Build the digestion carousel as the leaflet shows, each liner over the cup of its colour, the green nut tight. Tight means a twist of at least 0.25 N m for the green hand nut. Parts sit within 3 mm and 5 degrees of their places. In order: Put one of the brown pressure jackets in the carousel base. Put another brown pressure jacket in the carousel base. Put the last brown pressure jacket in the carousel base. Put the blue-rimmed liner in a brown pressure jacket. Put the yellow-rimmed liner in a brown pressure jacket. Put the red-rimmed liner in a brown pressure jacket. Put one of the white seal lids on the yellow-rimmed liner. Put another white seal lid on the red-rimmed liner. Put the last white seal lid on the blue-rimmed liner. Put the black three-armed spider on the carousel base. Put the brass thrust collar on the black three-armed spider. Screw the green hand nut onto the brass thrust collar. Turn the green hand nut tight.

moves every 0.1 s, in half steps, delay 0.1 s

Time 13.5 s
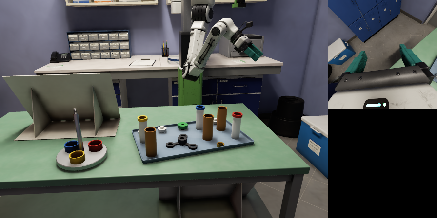C521 R618549545569562462450502413094e540578602

hold
B502498500
B506494500
B511488500
B516482501
B521477501
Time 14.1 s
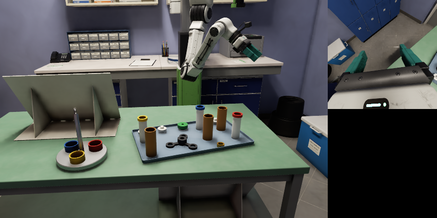C521 R613549540569562462450502413094e536578597

B526471501
B530467501
B533463501
B536460501
B538458501
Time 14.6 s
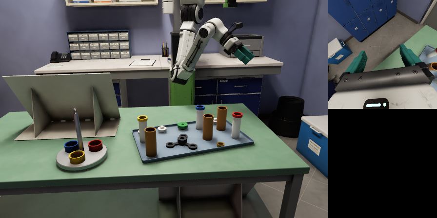C521 R598549524569562462450502413094e522578583

R500500500 B539457501
B540457501
B539458501
B537460501
B535462501
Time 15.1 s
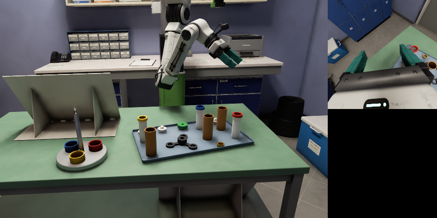C521 R577549502569562462451502413094e501578560

B532465501
B528469501
B523474501
B518480500
B513485500
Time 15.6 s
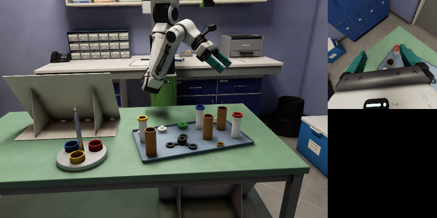C521 R561549486569562463451502413094e484578543

B508491500
hold
hold
hold
hold
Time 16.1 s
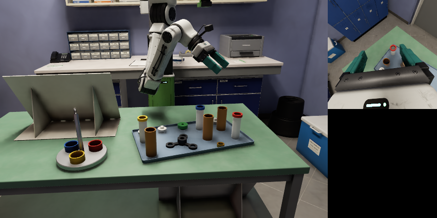C521 R558549483569562463451502413094e480578539

hold
hold
R501500502
R507500502503500500500
R515500506506498501500e493490482
R523502507508498501500e487482472
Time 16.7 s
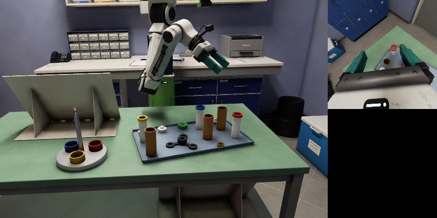C521 R560549483569562464452504413094e480577537

R530506509512498503500e485478466
R537510514515498503500e485470458
R539514517518498506500e482464453
R539522520522500508500e483456444
R540528524524502511500e484450438
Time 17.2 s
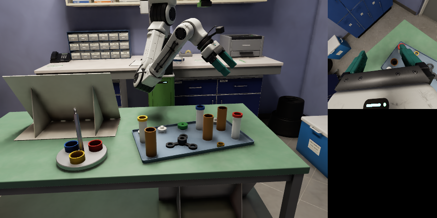C521 R568552486567569473452513413094e477571528

R534534524524506514500e486442437
R529540523525508518500e487434436
R521548519525512521500e490430436
R510552515524518524500e494426438
R500554510523522525500e497422441
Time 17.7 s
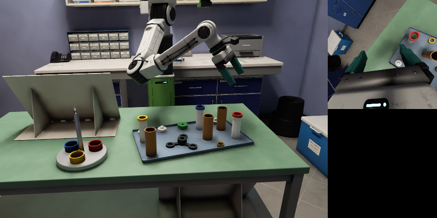C521 R576563492553583486442524422094e473555512

R490554503518526526500e497418446
R479554496514528527500e501418450
R471548490511530527500e506420457
R468544482508532527500e508424463
R464536478506532523500e508428468
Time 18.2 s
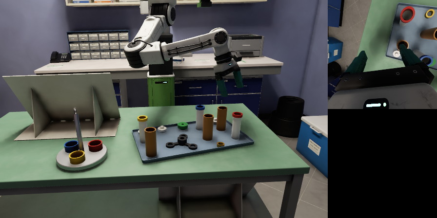C521 R572577491528595488420517443094e473534498

R463530476502530522500e507434474
R464522475499526518500e508440478
R468516477498522514500e507450484
R474512480499518511500e504464489
R480508485498514507500e505474493
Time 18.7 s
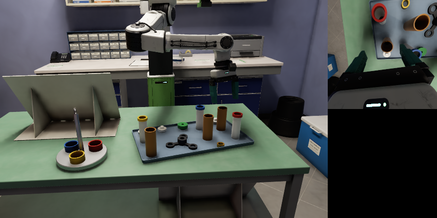C521 R562584484508598485406502466094e475516491

R488504492498508504500e502484496
hold
hold
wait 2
R500516500500500500464
R498534501
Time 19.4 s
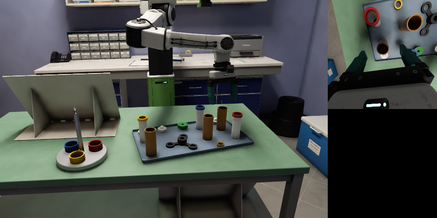C521 R561584483505598484405500470094e476514491

R498538501
R500528500
R500516500
R500508500500500500460
R500504500500500500460
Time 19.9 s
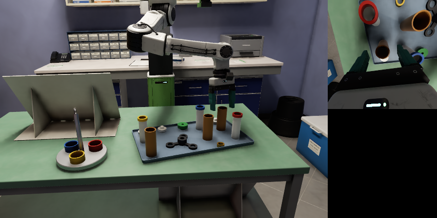C521 R561592483505598484405500470075e476518491

R500500500500500500466
hold
hold
hold
hold
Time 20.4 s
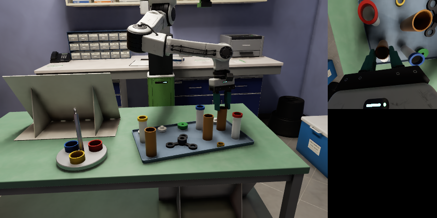C521 R561592483505599484405500470038e476518492

R498476501500500500491
R497448500
R491420492498504501500
R483404485500506500500
R466402476500506500500
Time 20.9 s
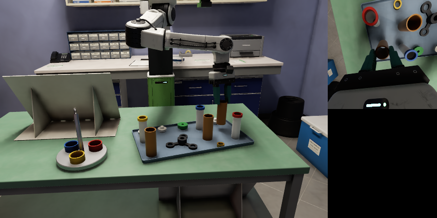C521 R560583483505598483404500471038e475513491

R448412467500508500500
R432430457500510500500
R419446450501510502500
R411462446500510500500
R405474445500510500500
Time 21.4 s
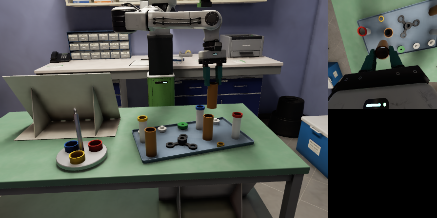C521 R545562473504599483402500478038e461500494

R403486447500510500500
R403492447500510500500
R402496448498512501500
R400500449498512501500
R399504450500510500500e456510538
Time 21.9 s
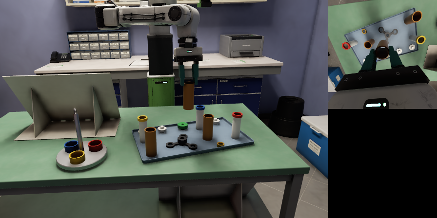C521 R517558458502598483401500489038e441498507

R397508452500510500500e458514537
R398510453498510501500
R400510455498510501500
R400506455500510500500
R398514456500510500500
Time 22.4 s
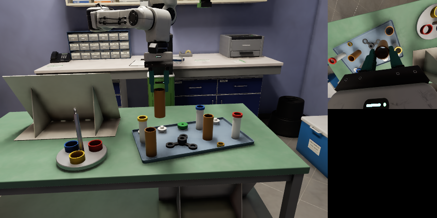C521 R493560446500598482400500497038e433500514

R400514455500510500500
R398514456498512501500
R398516459498512501500
R398518459498510501500
R398518459500510500500
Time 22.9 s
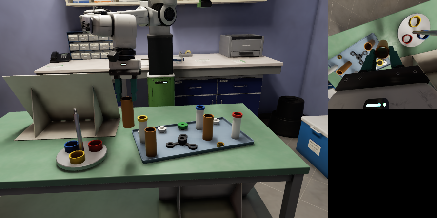C521 R463564433499598483400500508038e429503519

R398518462500510500500
R399520463498510501500
R399524463498510501500
R406532465498508501500
R415540471
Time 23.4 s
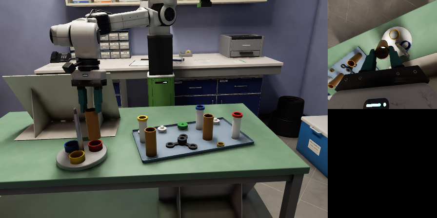C521 R435571423498599483401500517038e433507515

R444542481498502501500
R473540491
R492524496
hold
hold
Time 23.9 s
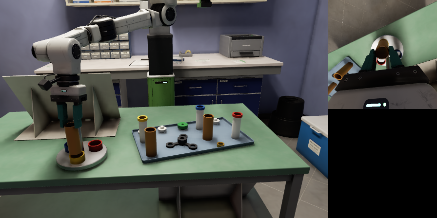C521 R425580420497598483402500518038e437511511

hold
hold
R502498499
hold
R502498499
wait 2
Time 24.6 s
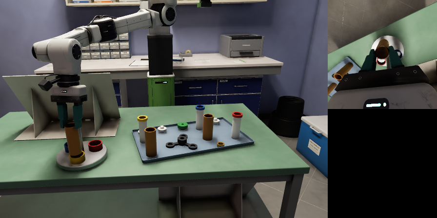C521 R425580420497598483402500518038e437511511

R500500503
R499504506
R499506508
R499508508
R499508506
R500510503
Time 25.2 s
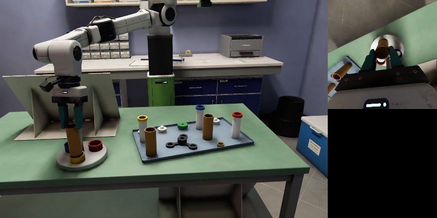C521 R425581421497598483402500518038e436512513

R500510500
R500510500
R500510500
R498510501
R500510500
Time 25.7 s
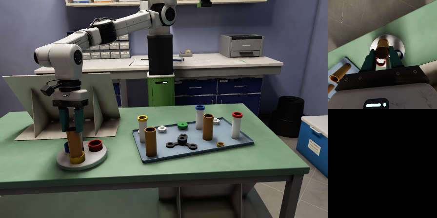C521 R425584421497598483402500518038e437513512

R500512500
R501512502
R501510502
R500510500
R500510500
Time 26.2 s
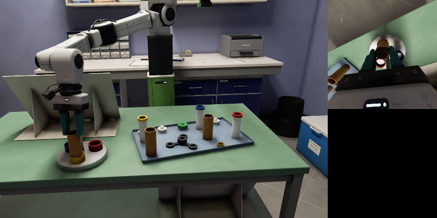C521 R425587421497598483402500518038e437515512

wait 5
R498500501
hold
hold
hold
R500500500500500500510
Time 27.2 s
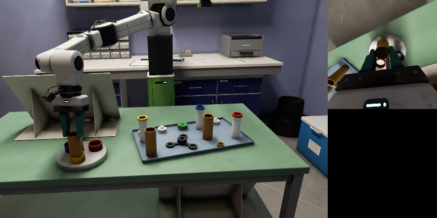C521 R425588421497598483402500518038e438516512

hold
hold
hold
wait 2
R500494500
R500478500
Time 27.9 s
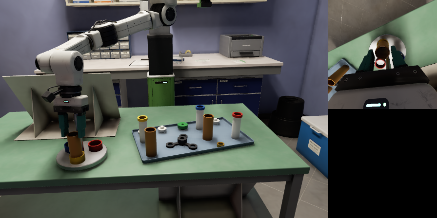C521 R425588421497598483402500518048e438516512

R506462498500500500510
R531458493498500501500
R558464489496500501500
R582472496494500502500
R595480506493500501500
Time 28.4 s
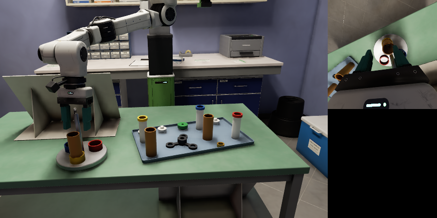C521 R433580420496598480402500518058e435510514

R604486514491500502500e484498518
R603490523490500500500
R602492528490500500500
R600496532491500502500
R600500535493500501500
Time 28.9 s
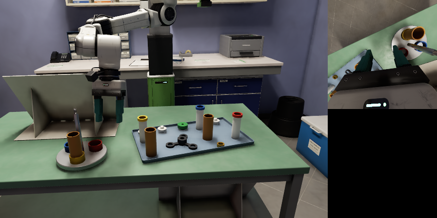C521 R457577424495596473402500518058e432510517

R597506538493500501500
R591516537493500501500
R583524533493498501500
R560530521
R536530512497500500500
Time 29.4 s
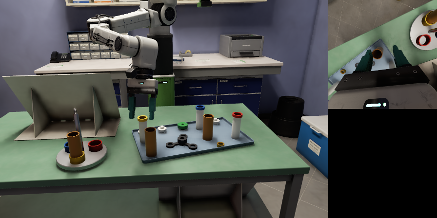C521 R484581434494594465402500518058e434511515

R515518506
hold
hold
R500516500
R500532500
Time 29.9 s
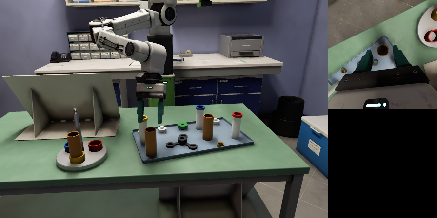C521 R487584435493593464402500518058e435513515

R500542500
R500542500
R500534500
R500524500500500500474
R500514503
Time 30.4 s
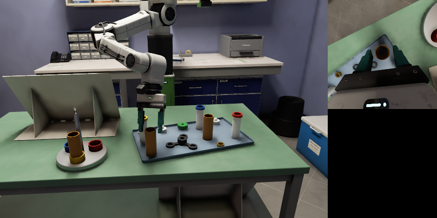C521 R486594435493593465402500518058e436518515

R500508503
hold
hold
hold
hold
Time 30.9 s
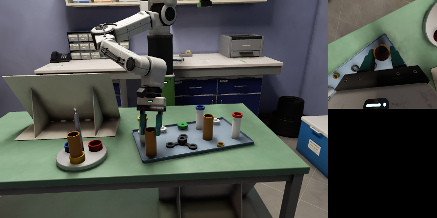C521 R486596435493593465402500518039e436519515

hold
R500498500500500500492
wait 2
R494480499
R486462501
R461452503
R435454506500502500500
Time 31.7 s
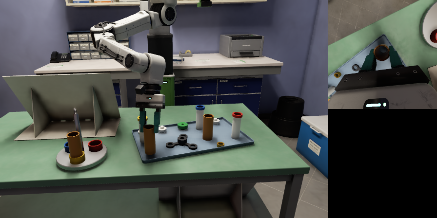C521 R485592435493593465402500518038e435517515

R414456508500504500500
R406462511500506500500
R402468512500506500500
R400472513500504500500
R399478512500504500500
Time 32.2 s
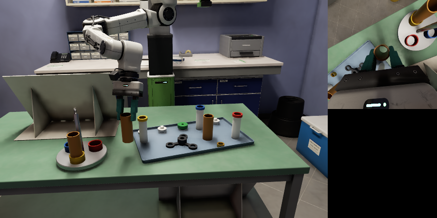C521 R461581438492593465402500522038e422510529

R399486512500506500500
R406498511
R418510509500504500500
R445522505
R476528502
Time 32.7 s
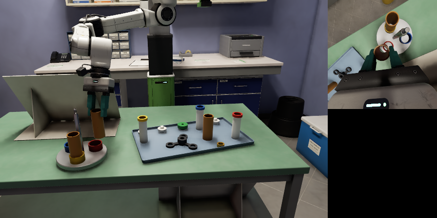C521 R437580440491593465403500526038e417510538

R493520501
hold
hold
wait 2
R501502502
R501506502
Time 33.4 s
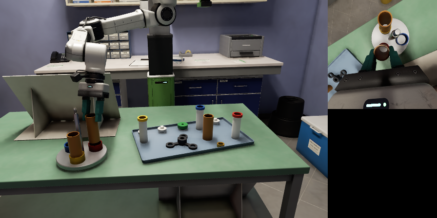C521 R435583440491593465403500526038e417512538

R501510502
R500512500
R500512500
R500510500
R500508500
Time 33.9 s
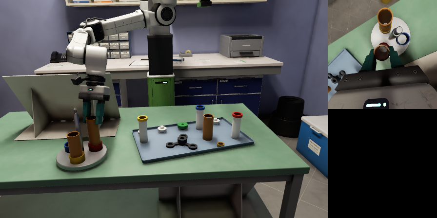C521 R435587441491593465403500526038e418514538

R500510500
R500510500
R500510500
R501510502
R501512502
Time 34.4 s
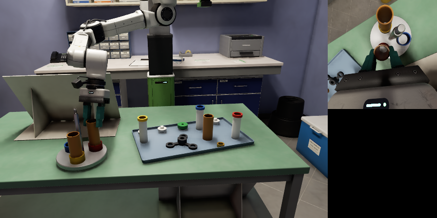C521 R435589440491593465403500526038e418515538

R500512500
R500510500
hold
hold
R500500500
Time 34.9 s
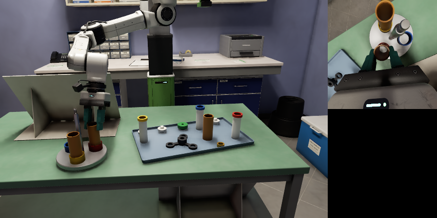C521 R435592441491593465403500526038e419516538

hold
R500500500500500500510
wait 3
R500496500
R500480500
R501462502
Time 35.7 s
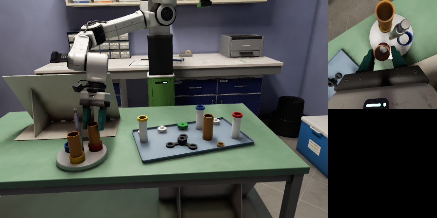C521 R435592441491593465403500526048e419516538

R510450502
R525450506500500500510
R554456513500496500500
R583468521502492499500e502486490
R600478522500490500500e506490485
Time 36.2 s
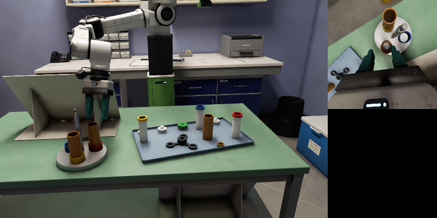C521 R443580443491593465403500524048e417509538

R608486523500490500500e513494474
R608488523503490500500
R608490523502490499500
R608494523500488500500
R608496523500488500500
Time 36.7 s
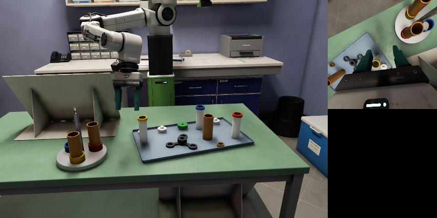C521 R469576448494593465401500516058e420508532

R610498522502488499500
R609498521502490499500
R610498522503490500500
R608500523501488502500
R610502522500488500500
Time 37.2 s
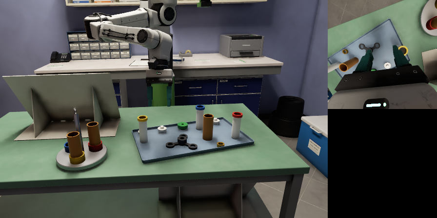C521 R501576454498594466400500505058e433508515

R607504522502490499500
R609506521502490499500
R607508522500488500500
R604514521500490500500
R596522521500492500500
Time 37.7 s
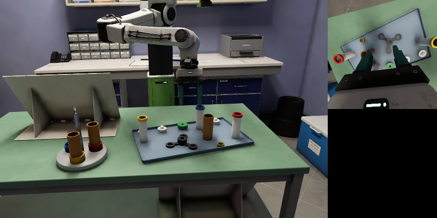C521 R526577459501594466400500496058e447511503

R568530515500494500500
R539532510
R515520503
R506508501
hold
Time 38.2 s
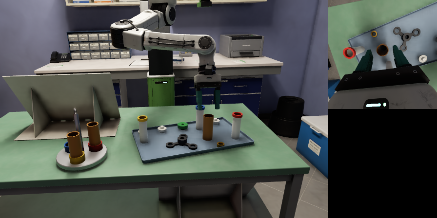C521 R542584462502594466400499491058e460516497

hold
R500514503
R500530503
R498540501
R500542500
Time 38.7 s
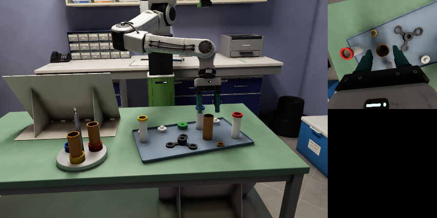C521 R542588463503594466400500491058e460517497

R501536502
R500524500499500498474
R498512501
R500506500
R500502500
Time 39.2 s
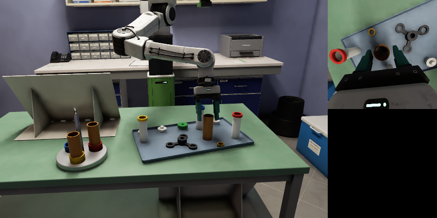C521 R542595463503594466400500491058e461522498

hold
hold
hold
hold
hold
R498474501
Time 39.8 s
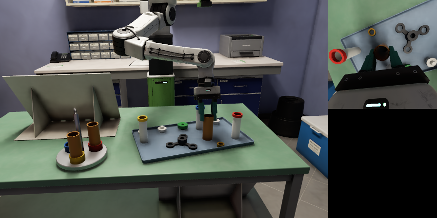C521 R542596463503594466400500491038e461522498

R491450505500500500490
R470430514
R448422521500502500500
R426426526501506502500
R412440527501506502500
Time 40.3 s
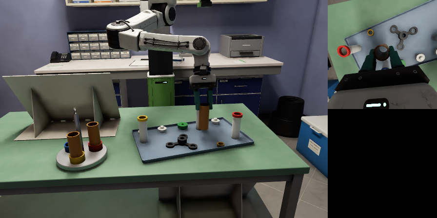C521 R536583465503594465400500492038e454514500

R402454525500506500500
R395460520500508500500
R393466514503508500500
R391472508503506500500
R390476503500506500500
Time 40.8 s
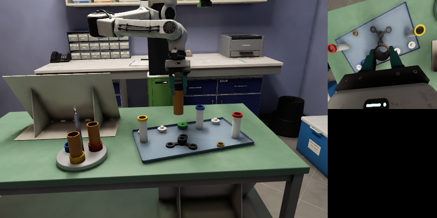C521 R510570471501594466400500498038e432505516

R390478501500506500500
R389480496500508500500
R387482490500508500500
R389484486500506500500
R391486482498506501500
